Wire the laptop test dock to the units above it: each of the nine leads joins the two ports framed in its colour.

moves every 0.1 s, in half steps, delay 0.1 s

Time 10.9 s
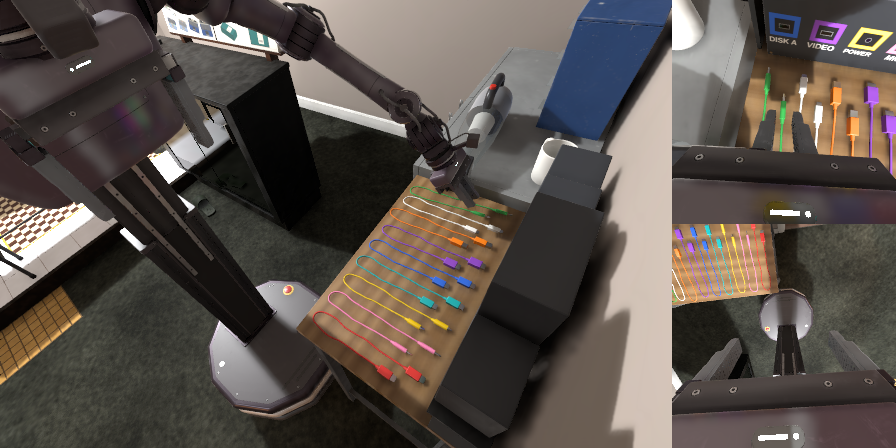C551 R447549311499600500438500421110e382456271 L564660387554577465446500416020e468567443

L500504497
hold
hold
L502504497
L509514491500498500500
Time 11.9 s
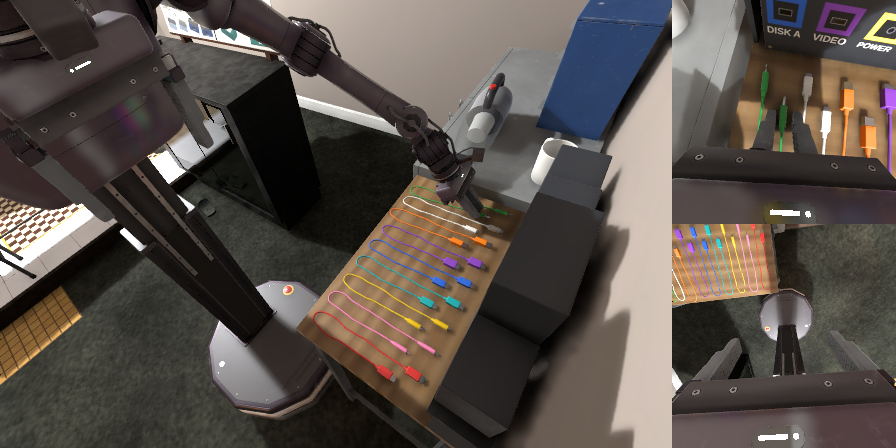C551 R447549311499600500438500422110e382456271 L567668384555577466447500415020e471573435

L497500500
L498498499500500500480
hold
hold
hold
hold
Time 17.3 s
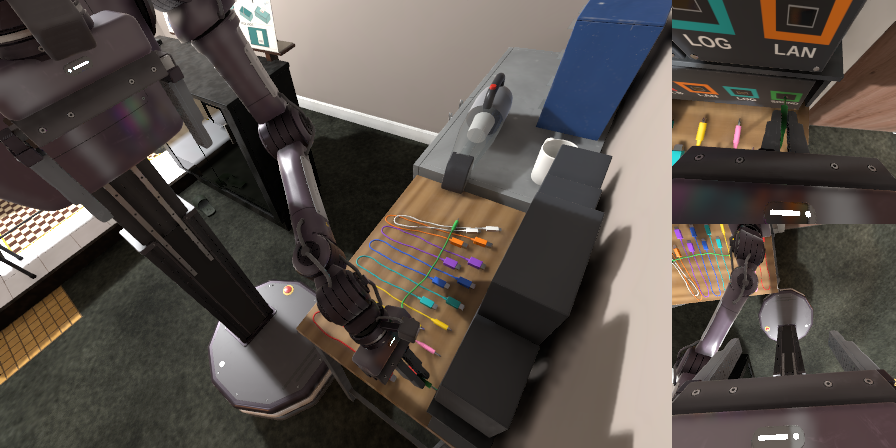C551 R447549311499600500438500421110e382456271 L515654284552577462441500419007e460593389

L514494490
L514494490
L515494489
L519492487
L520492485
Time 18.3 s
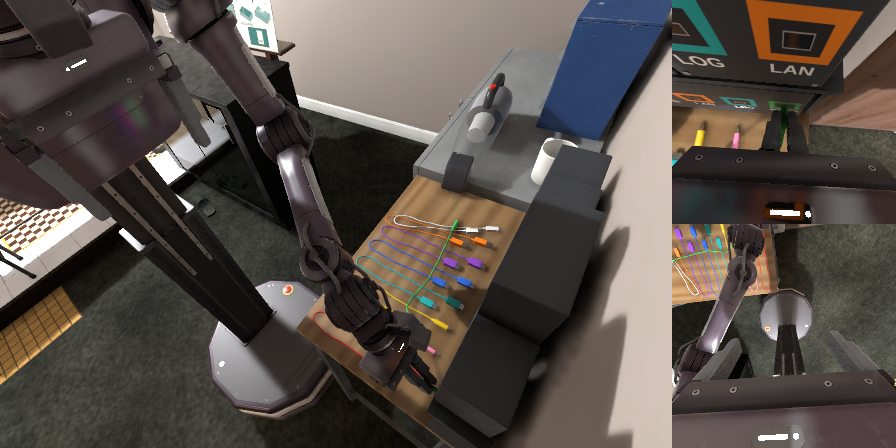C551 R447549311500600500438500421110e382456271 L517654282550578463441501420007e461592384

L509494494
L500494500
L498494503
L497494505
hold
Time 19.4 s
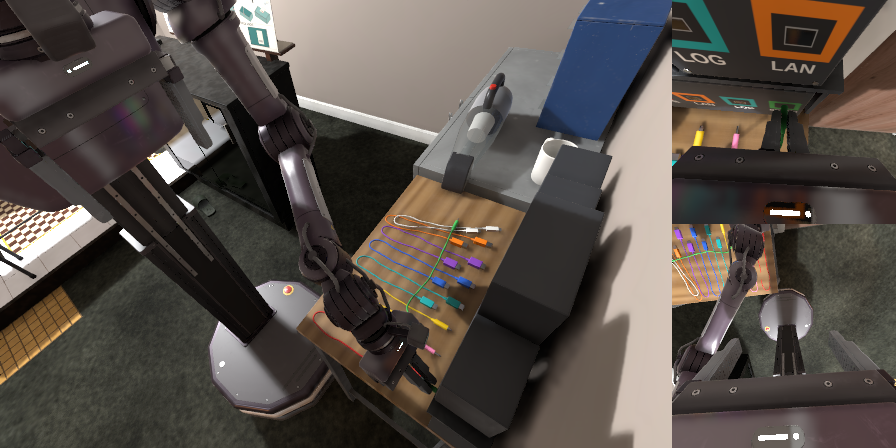C551 R447549311499600500438500421110e382456271 L517654282551577462441500420007e460592386

hold
hold
hold
hold
L498498499
hold
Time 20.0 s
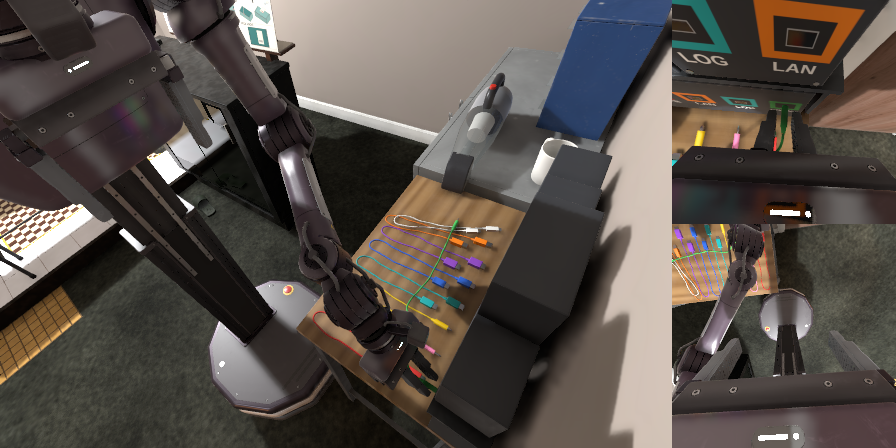C551 R447549311499600500438500421110e382456271 L518654282551577462441500419018e460592386

hold
hold
L490480515500498500500
L483464532500494500500
L491470555500482500500
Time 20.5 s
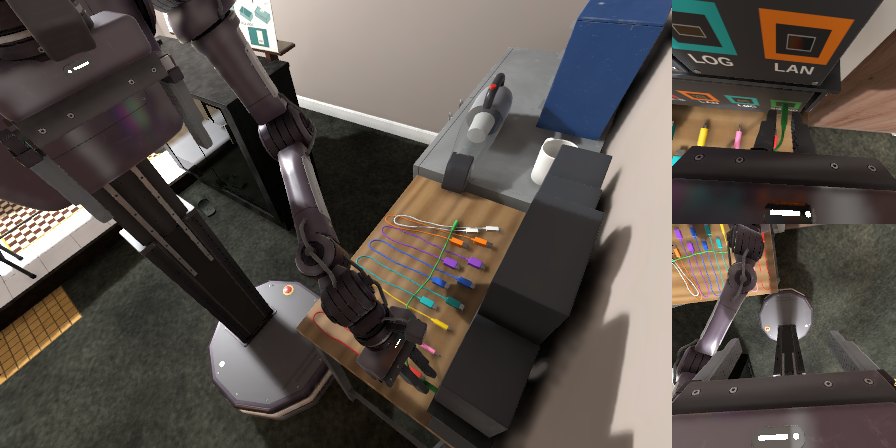C551 R447549311499600500438500421110e382456271 L516651284552577463442500419018e460593387

L504480571502472501506e508498535
L516492575500466503500e510496527
L526502572500464503500
L526508572502466501500
L525506569502466501500
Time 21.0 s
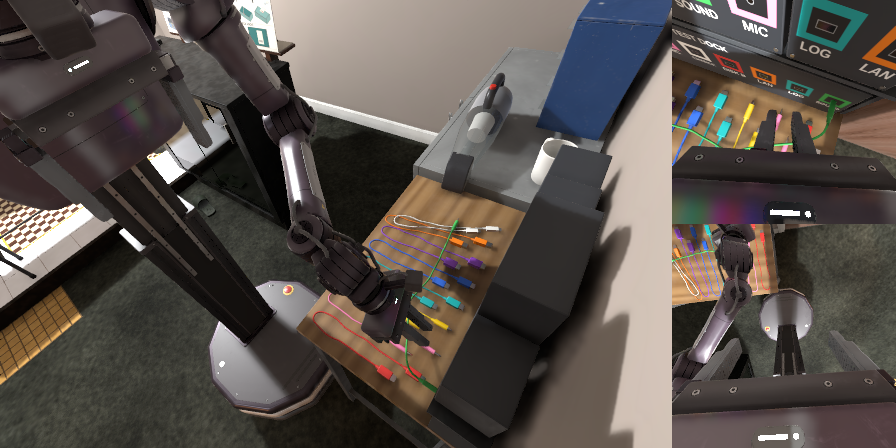C551 R447549311499600500438500421110e382456271 L520648303559578479467499406018e461592397

L525504569500464503500
L526504572500464503500
L526506572502466501500
L527506570502466501500
L525506569500466503500
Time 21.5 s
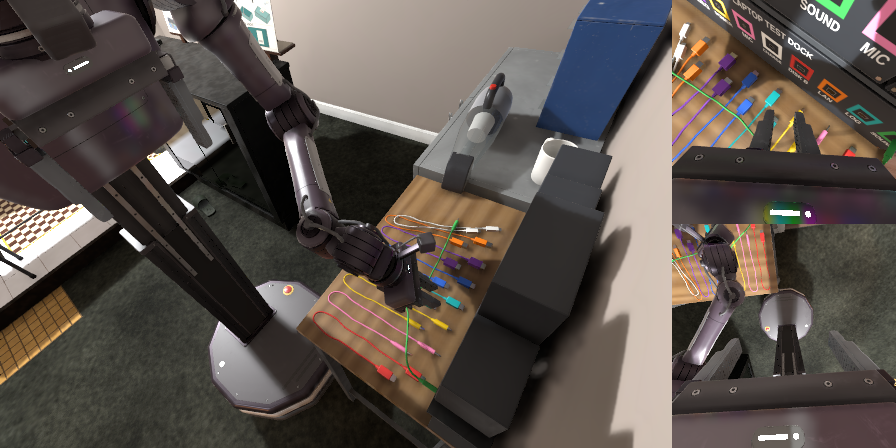C551 R447549311499600500438500421110e382456271 L527650322561580499500500400024e462592401

L524506570500464503500
L524506570500464503500
L527504570499466502500
L524504570502466501500
L524504570502466501500
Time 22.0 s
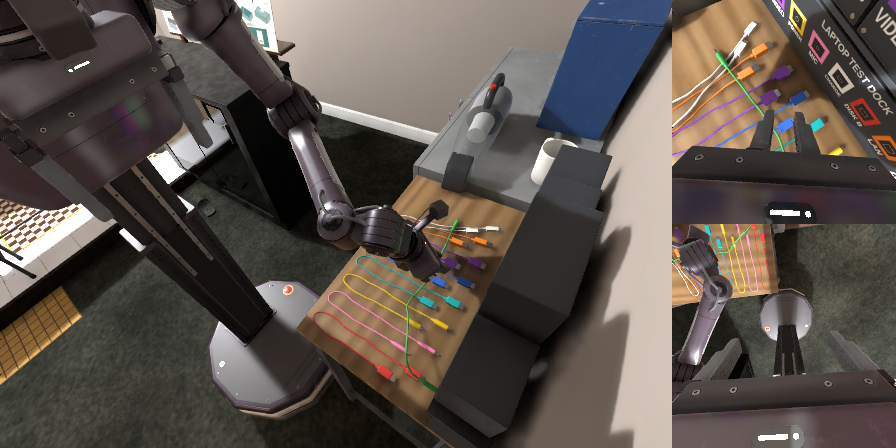C551 R447549311499600500438500421110e382456271 L535652342555581519533500406024e463591403

L526504567499466502500
L524508570499466502500
L524506570499466502500
L525508569499466502500
L529518567499468502500e504500488
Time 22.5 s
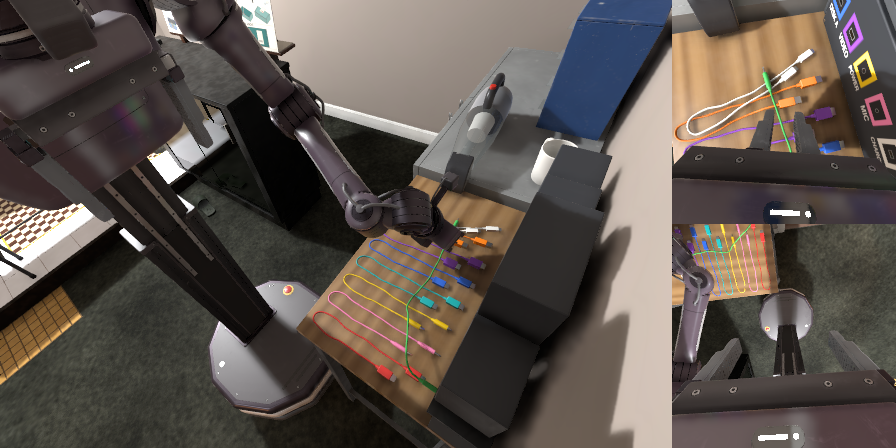C551 R447549311499600500438500421110e382456271 L543654362544582535562500422024e464591404

L528528561499474502500
L521532544500484500500
L510530524500494500500
L505516511
hold
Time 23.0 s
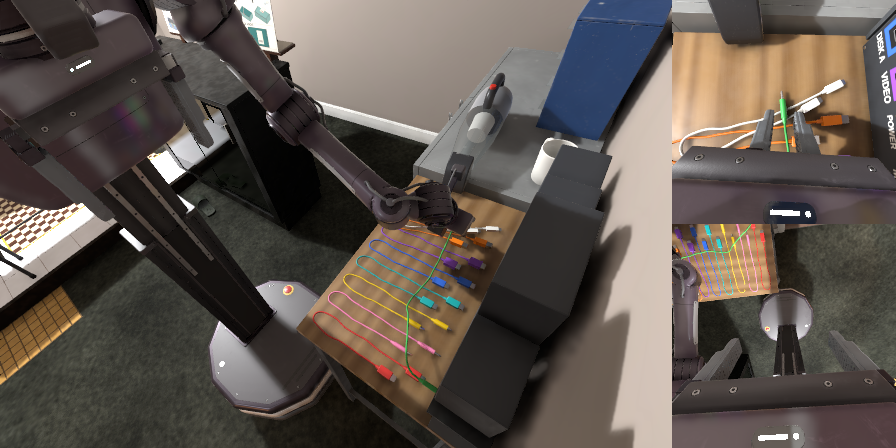C551 R447549311499600500438500421110e382456271 L549662374537583542575500433024e463591400

hold
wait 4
L497496498
hold
hold
hold
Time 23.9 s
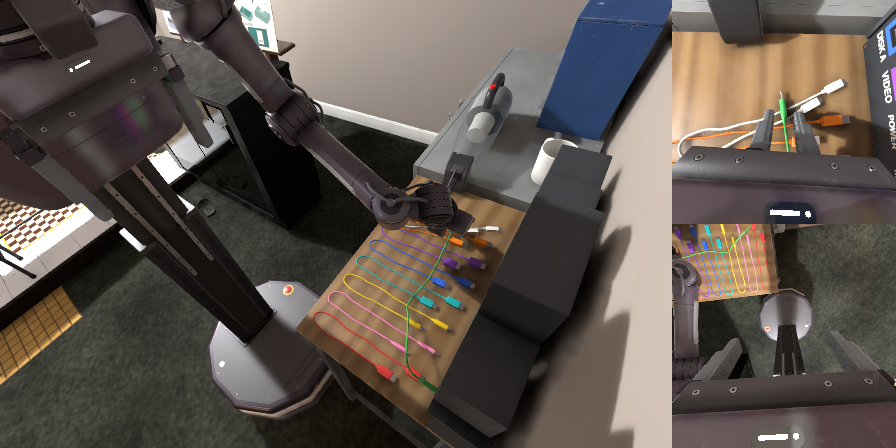C551 R447549311499600500438500421110e382456271 L549662374537583541574500433024e462592399

L503506507495498504500
L507516515490498508500
L504522512493500507500
L499520504
hold
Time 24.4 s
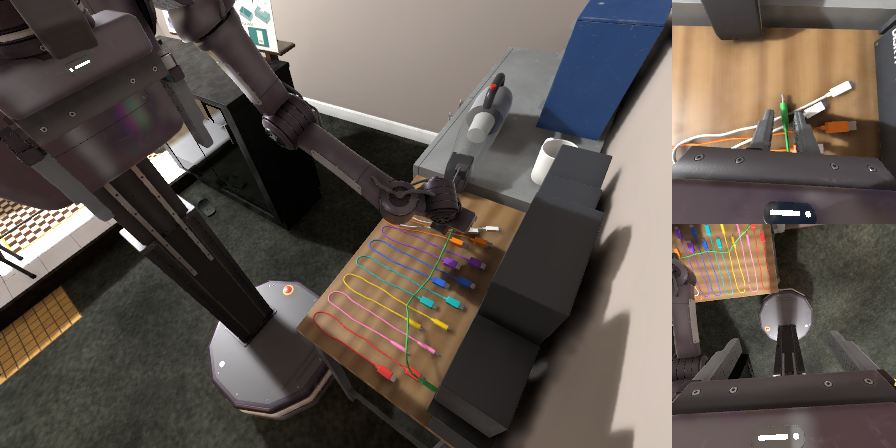C551 R447549311499600500438500421110e382456271 L550666376533587538575500434024e461592398

L497500498498500499500
L497498498498500499476
L497498500
hold
hold
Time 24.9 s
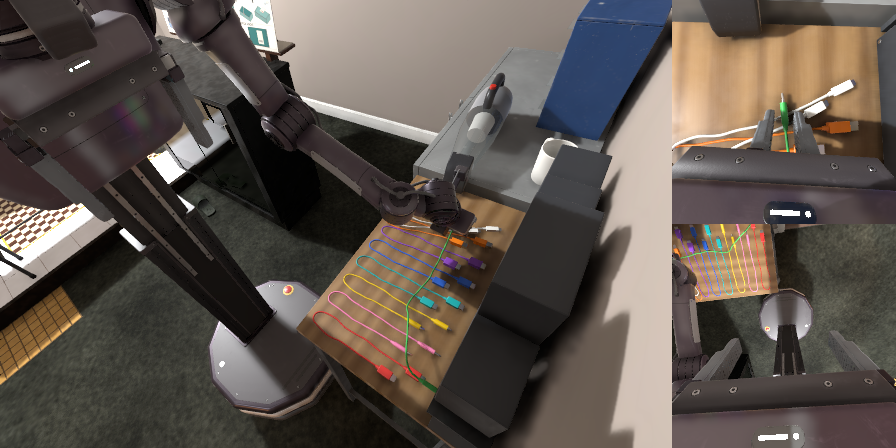C551 R447549311499600500438500421110e382456271 L550667376533587537575500434016e460593397

hold
hold
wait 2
L493476495500512500500
L489454488501526498500
L485448480501532498500
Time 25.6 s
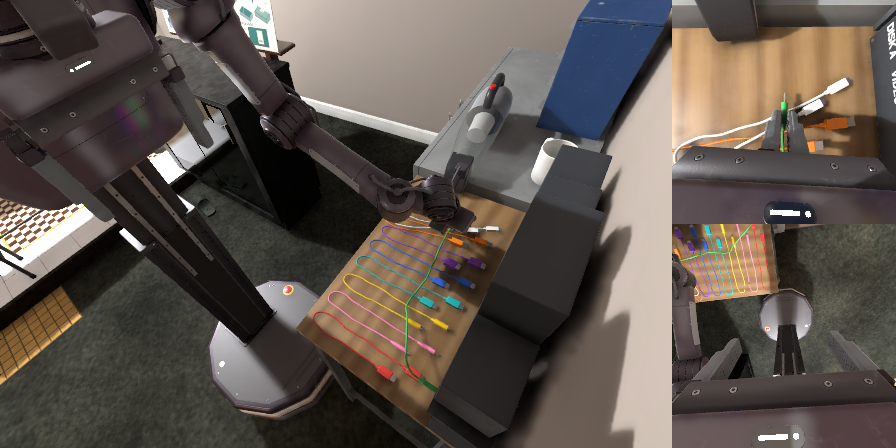C551 R447549311499600500438500421110e382456271 L550664375536587535570499429007e459593399

L484450474503534500500
L486454468503534500500
L485460462501534498500
L485464458500534497500
L485466455501536498500
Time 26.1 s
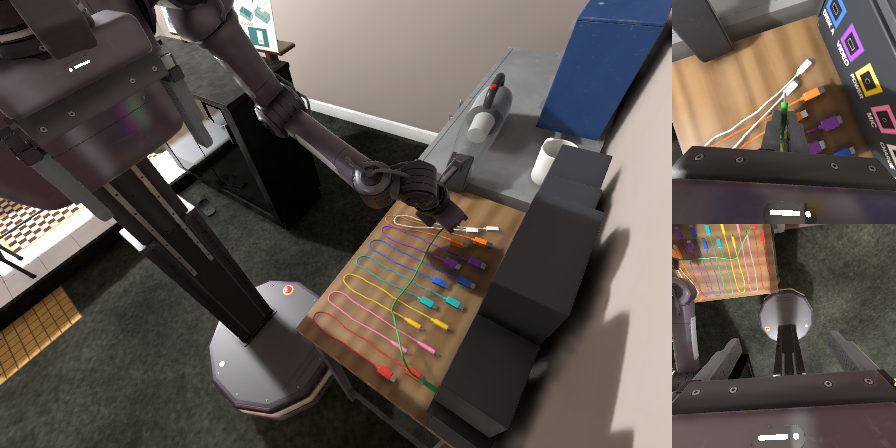C551 R447549311499600500438500422110e382456271 L546651366546586522543500410007e455592409

L484468452501536498500
L484468452500534497500
L484470452500534497500
L484470452500534500500
L484468452498534499500
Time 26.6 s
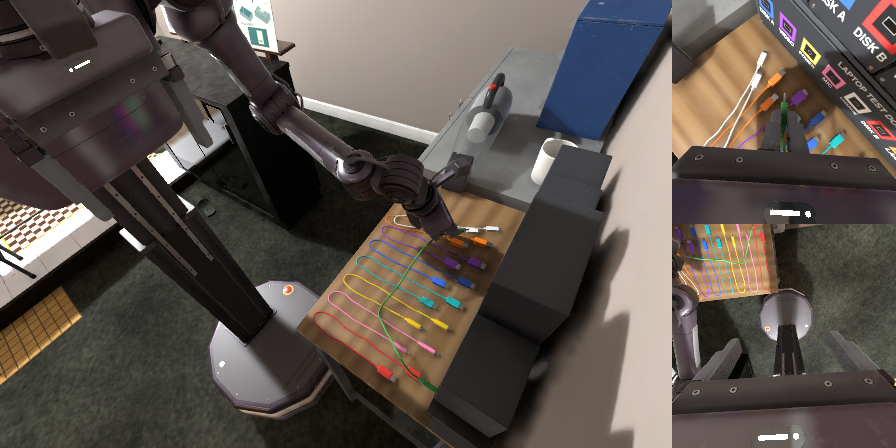C551 R447549311499600500438500421110e382456271 L542643353553585506511500401007e451592413

L484468452500536497500
L482470453500536497500
L484468452500534497500
L484468452500534497500
L484468452498534499500
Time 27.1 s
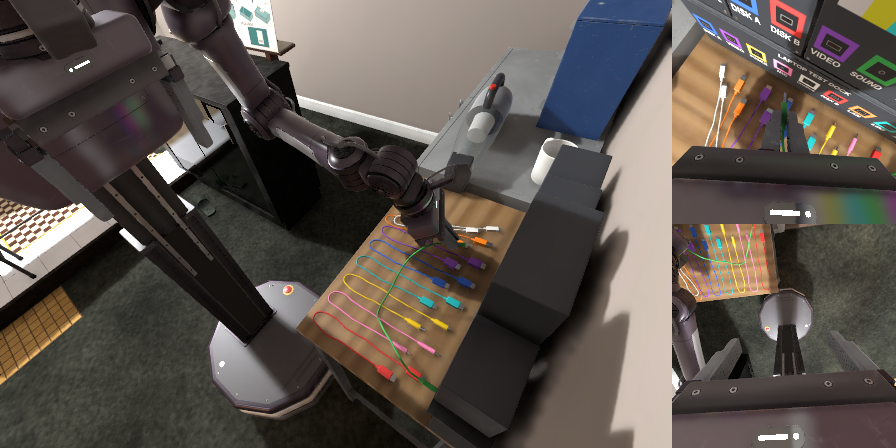C551 R447549311499600500438500421110e382456271 L538635340553584488477500403007e446594411

L484470452498534499500
L486470451498536499500
L493470447498534499500
L501474447498530499500
L510484458500520500500
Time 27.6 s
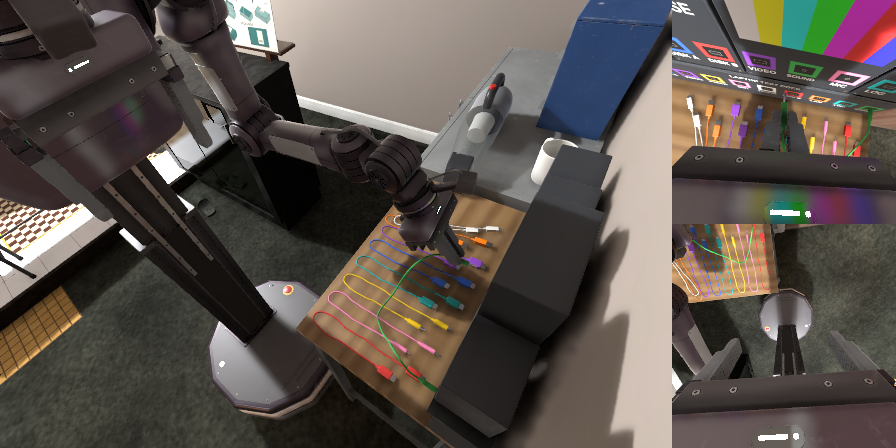C551 R447549311499600500438500421110e382456271 L536627326547583470446500416007e441596400

L516494470500510500500
L510498485
L502498497
hold
hold
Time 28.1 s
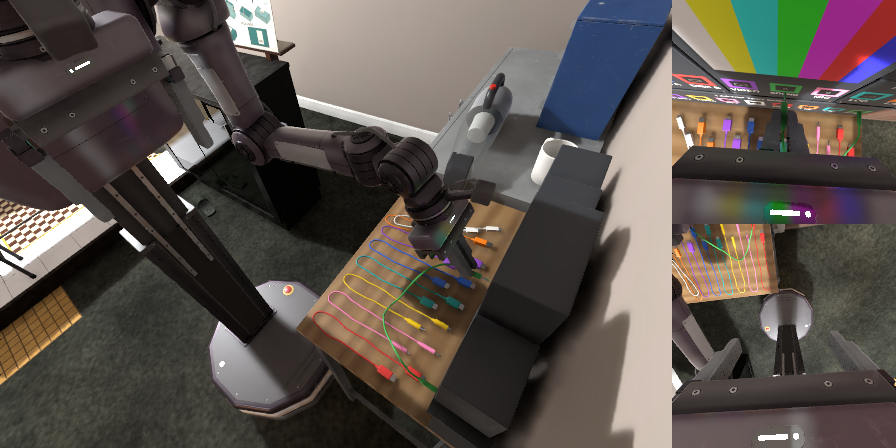C551 R447549311499600500438500421110e382456271 L539626320545583467440500420007e443596393

hold
hold
hold
hold
hold
L500498500501502498500
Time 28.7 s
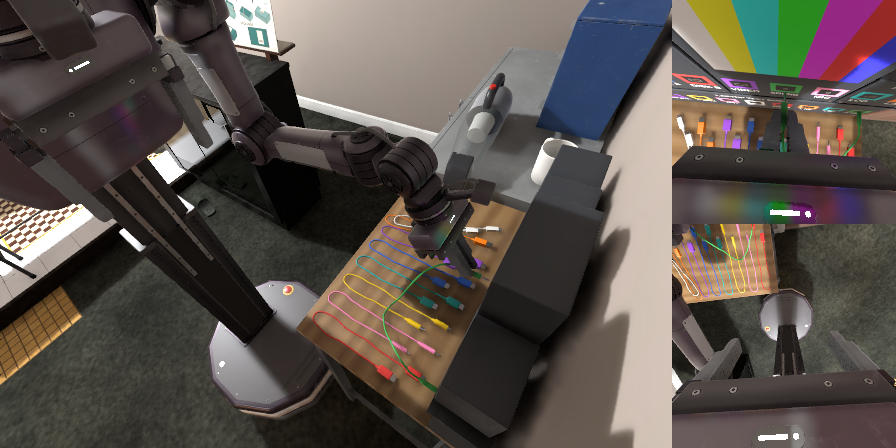C551 R447549311499600500438500422110e382456271 L539626320545583467441500420007e444596393

L504498498
L505498496
L506498495
L506498495
L506498495
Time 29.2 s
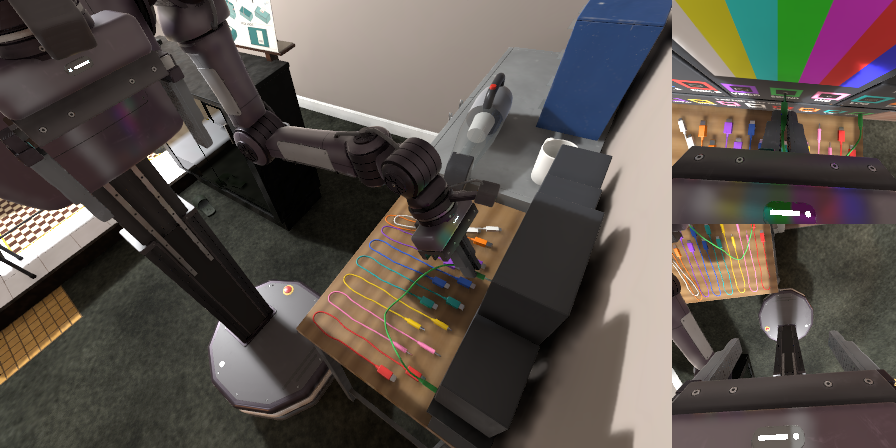C551 R447549311499600500438500421110e382456271 L540626319545583467440500420007e445596392

L507498493500500500500
L512498489
L516498487
L518496485
L523494482
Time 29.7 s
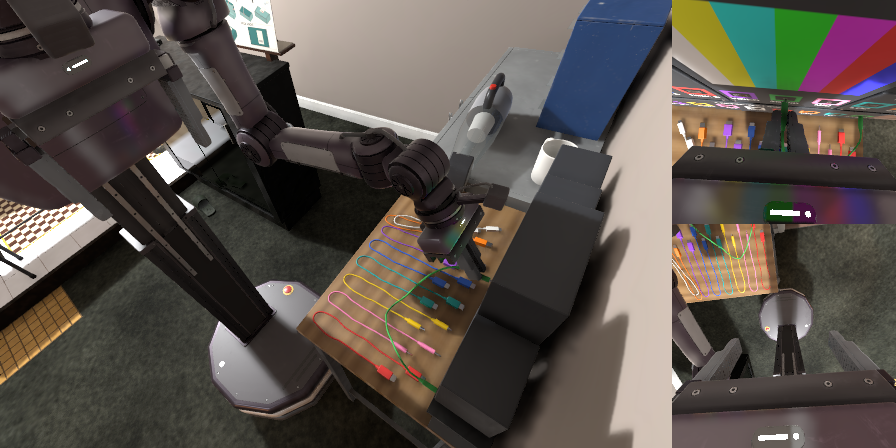C551 R447549311500600500438500421110e382456271 L542626318543584468440500420007e448596390

L525494481
L520496485
hold
hold
hold
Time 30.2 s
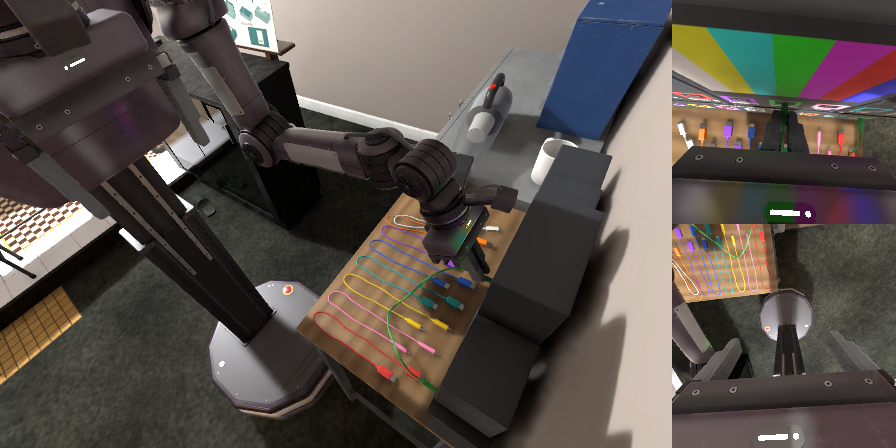C551 R446549312500600500438500421110e383456271 L543626317542585469440500420007e450595388

L507498493
L497498500
L495500504
L493500503
hold
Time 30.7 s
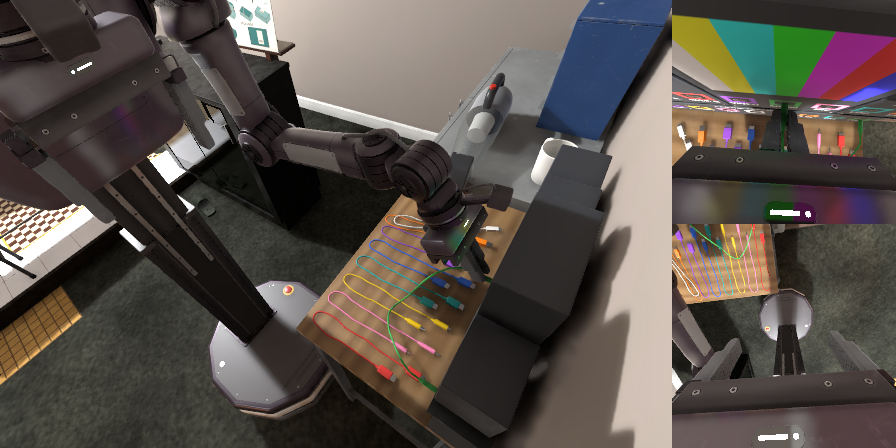C551 R448549311499600500438500422110e383456271 L543626317544583467440500420007e448596390

hold
hold
hold
L494498501500500500511
L497496500
hold
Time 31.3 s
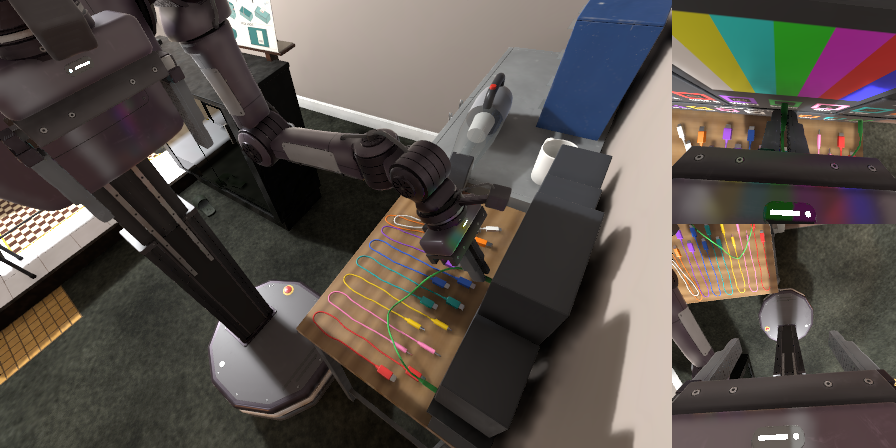C551 R447549311499600500438500422110e382456271 L543626317545583467440500420007e448596391

hold
hold
hold
hold
hold
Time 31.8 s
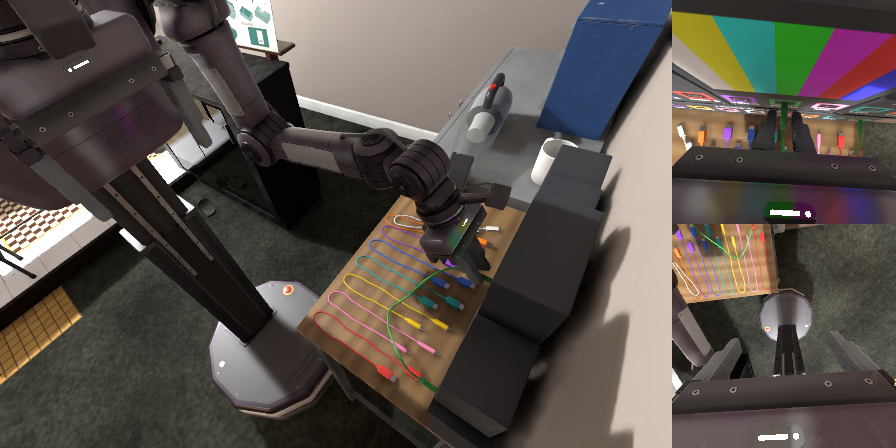C551 R447549311499600500438500421110e382456271 L543625317545583467440500420018e448596390

hold
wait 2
L482480512
L466460525
L444458539498500499500
L427470549498500499482
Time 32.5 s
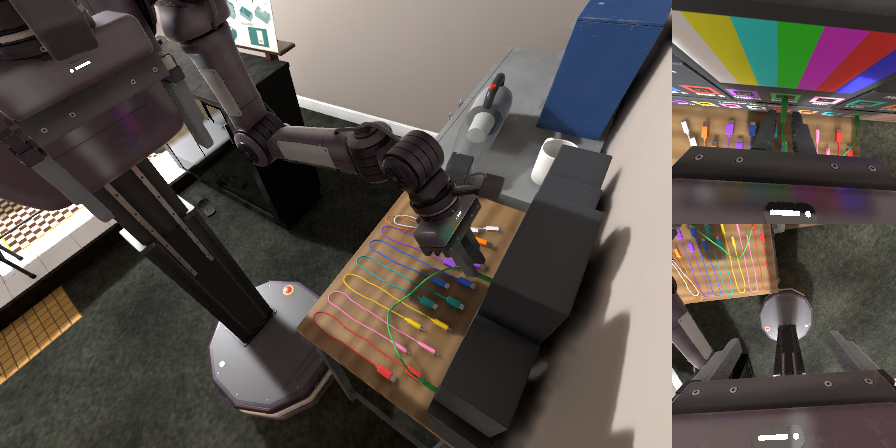C551 R447549311499600500438500421110e382456271 L540621320545583467440500420018e444596391

L419502553498500499500
L419532553500500497500
L424554549498500496500e441478598
L431564547e450470597
L436574543497500498500e457464582
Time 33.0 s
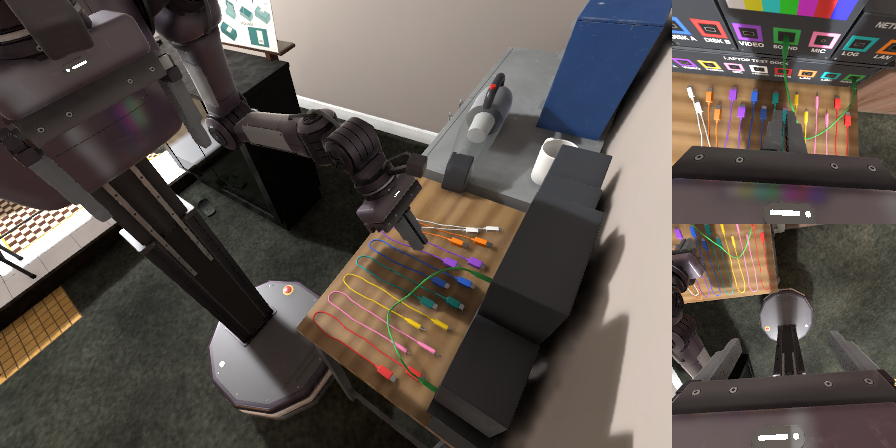C551 R447549311500600500438500421110e382456271 L519624334547581465440500420000e424594410

L442580535e462466564
L449588528498500496500e470474543
L458592522e478482524
L471598514500500497500
L488596499498500496500
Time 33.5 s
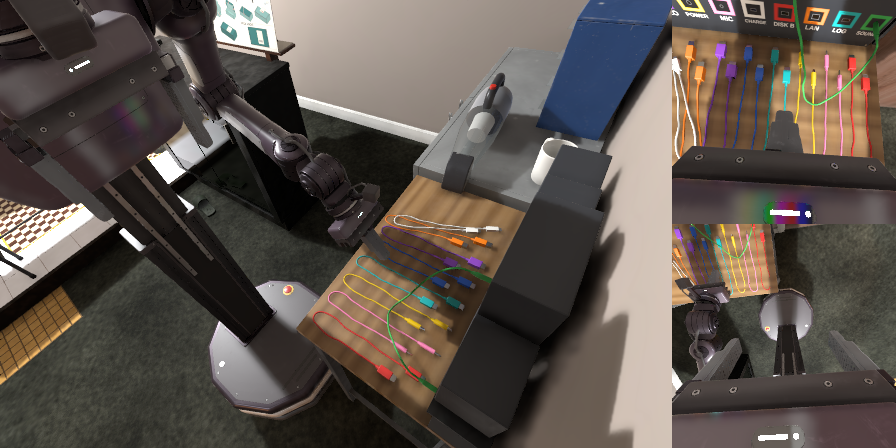C551 R447549311499600500438500421110e382456271 L504648343549579464440500420000e415586426

L524572476497500498500
L559542451497500498527
L573518441
L569502446500500497500
L555496460
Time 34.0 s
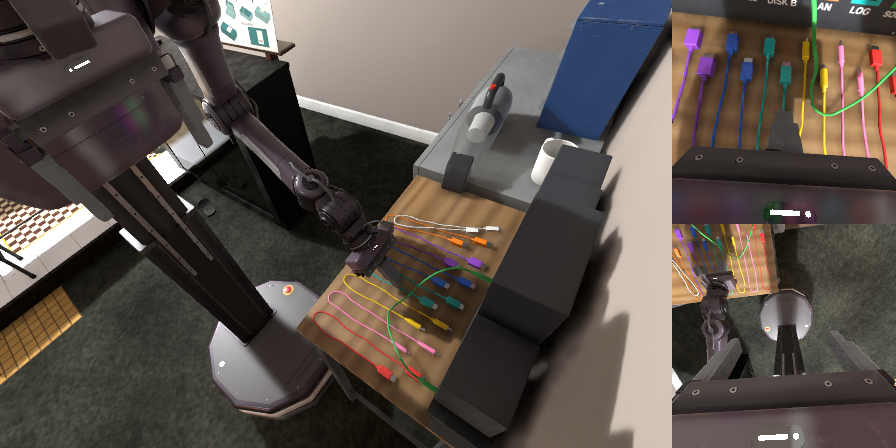C551 R447549311499600500438500421110e382456271 L513665335551577462440500420000e424592415

L537496472
L518496485
hold
L497498500
hold
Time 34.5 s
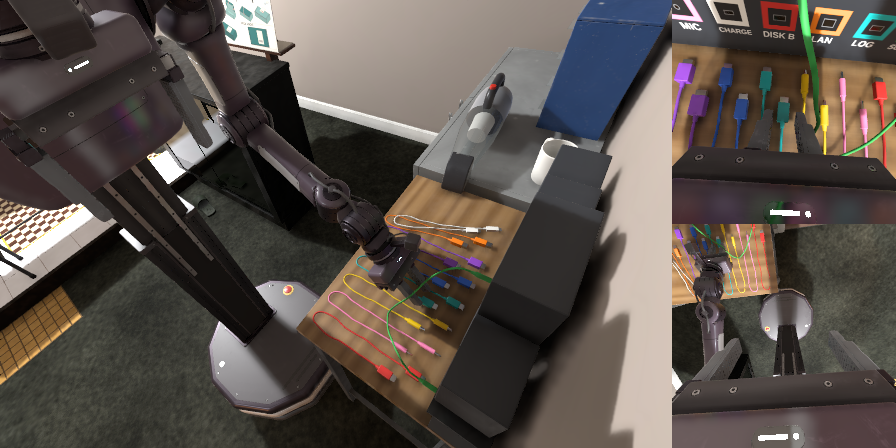C551 R447549311499600500438500421110e382456271 L523665328552577462440500420027e432595408

hold
L504504498
L508512496500502500500
L505514496
L501512498
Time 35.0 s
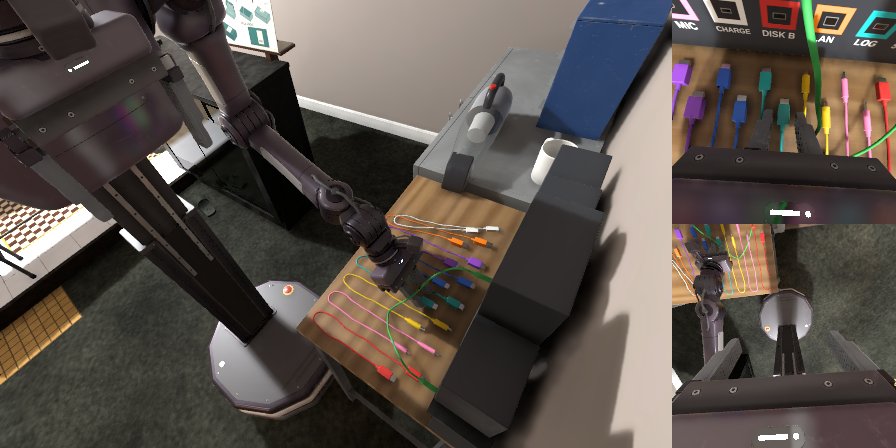C551 R447549311499600500438500422110e382456271 L524667327551577461440500420027e433595407

hold
L497500500
L497498500498500499480
hold
hold
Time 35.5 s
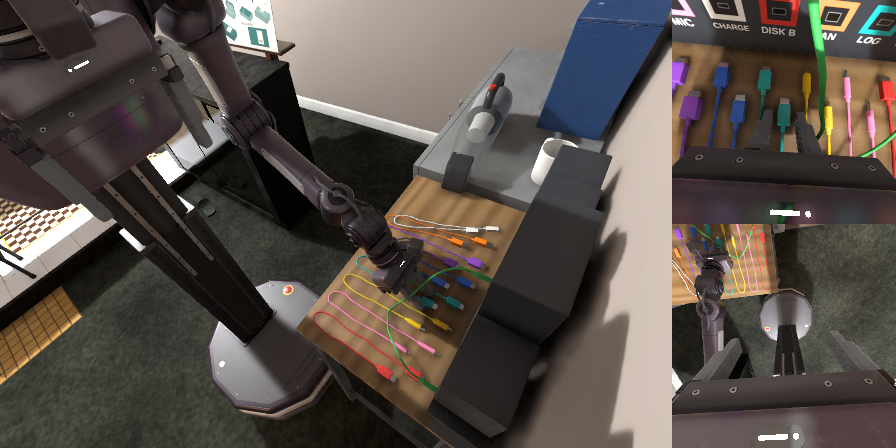C551 R447549311499600500438500421110e382456271 L524668327552576461440500420027e434595407

hold
hold
hold
hold
hold
L481486513
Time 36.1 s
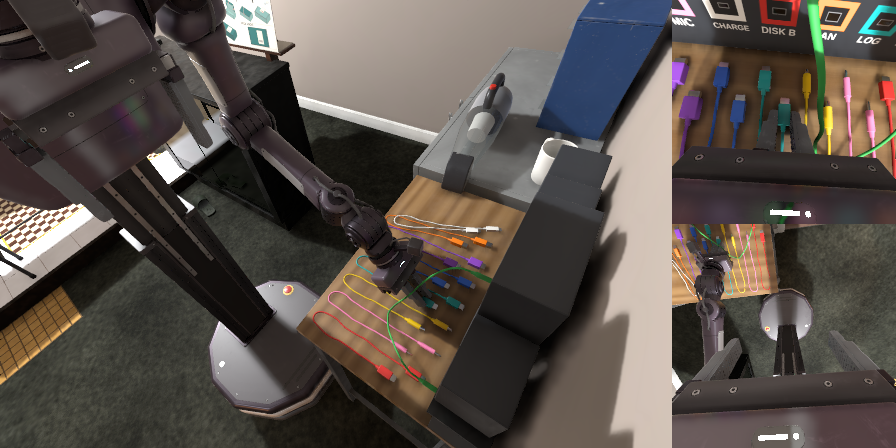C551 R447549311499600500438500421110e382456271 L524668327552576461440500420015e434595407

L461472529
L439474545
L424480557
L417482559
L418476550
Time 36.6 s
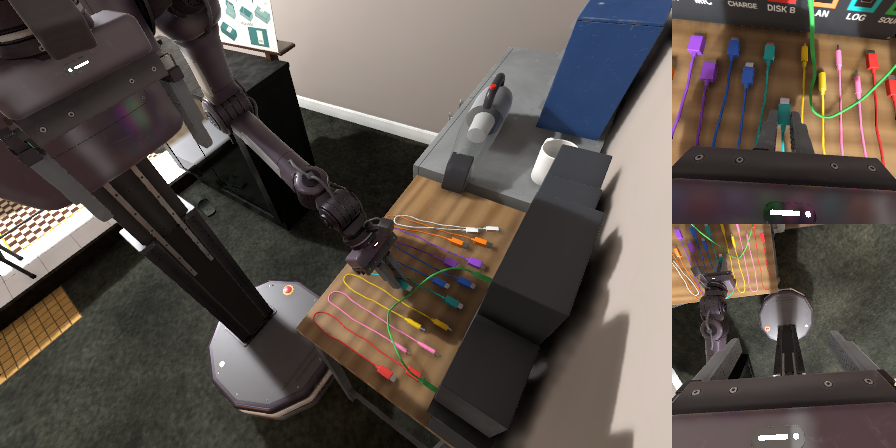C551 R447549311499600500438500421110e382456271 L509662338551576461440500420015e422591418

L430462512
L444450468
L448464432
L453486413500498500500
L485496406
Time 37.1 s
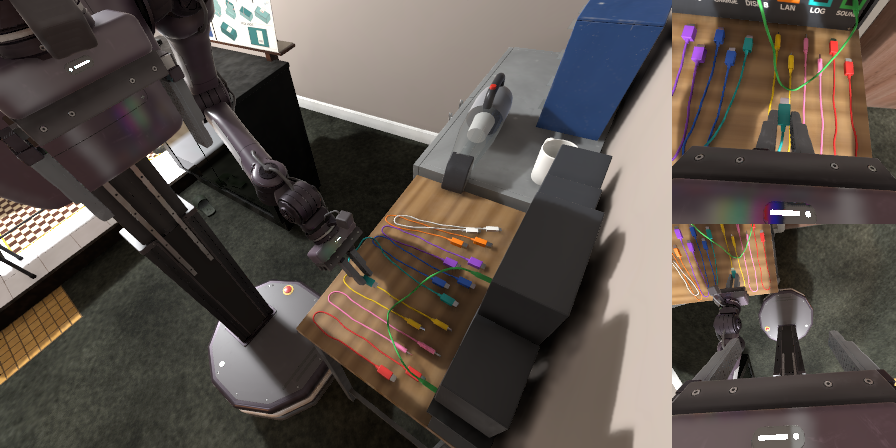C551 R447549311499600500438500422110e382456271 L492654332551576461440500420015e410586423

L523498408
L553498420
L574498432
L581498440
L580498441
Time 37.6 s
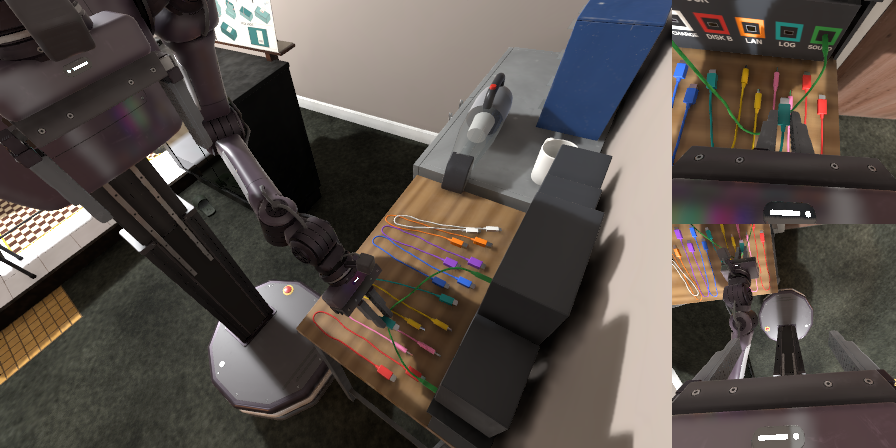C551 R447549311499600500438500421110e382456271 L504654310552576461440500420015e420594402

L571498447
L561498455
L546498466
L530500477
L514500490
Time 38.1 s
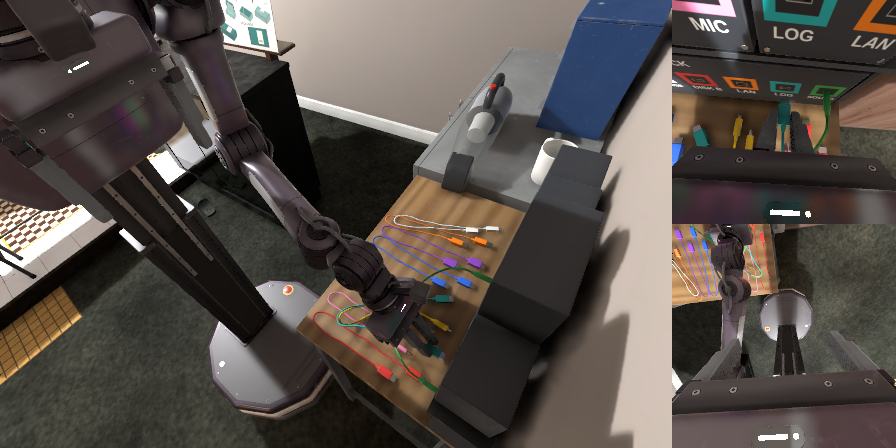C551 R447549311499600500438500421110e382456271 L522654297552576461440500420015e435596386

hold
hold
hold
hold
L501498498
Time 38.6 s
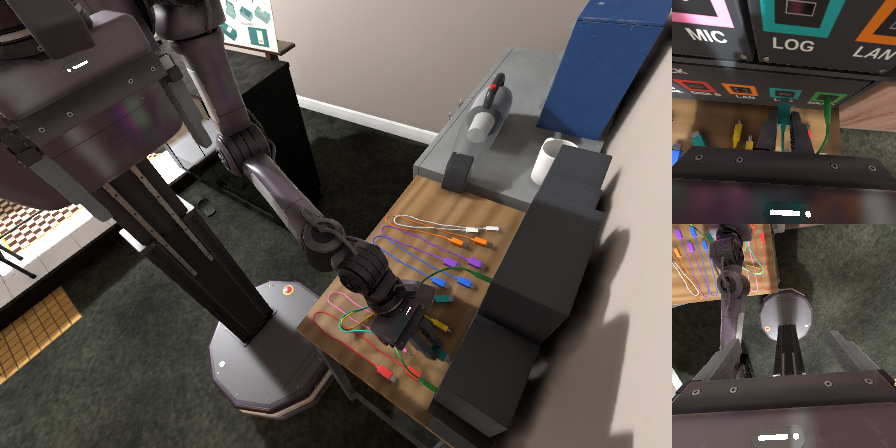C551 R447549311500600500438500421110e382456271 L523654296552576461440500420015e436596384

L504498498
L507498497
L507498497
L505498496
L506498495
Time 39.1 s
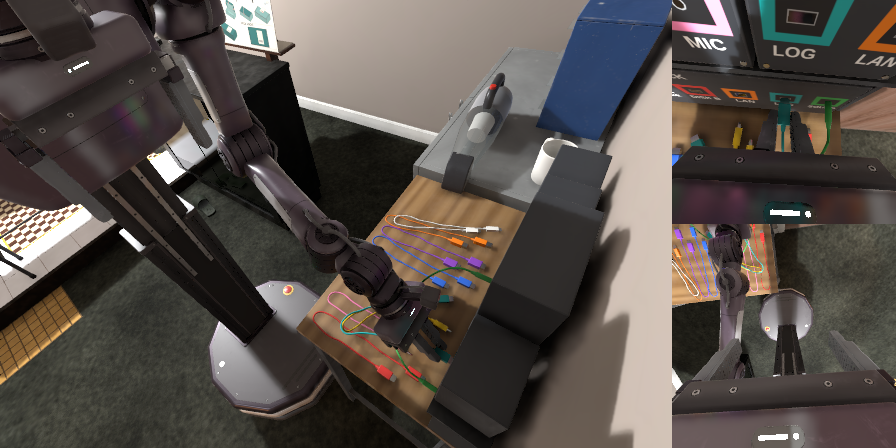C551 R447549311499600500438500422110e382456271 L524654295552576461440500420015e437596383

L511496491
L516496487
L523496484
L525496481
hold
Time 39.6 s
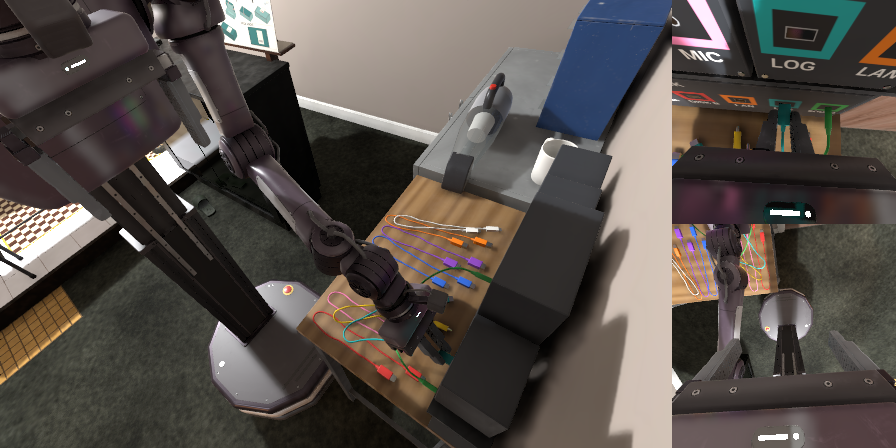C551 R446549311500600500438500421110e382456271 L526654294550578462440500420015e440595381

hold
hold
hold
L510496492
L500498500
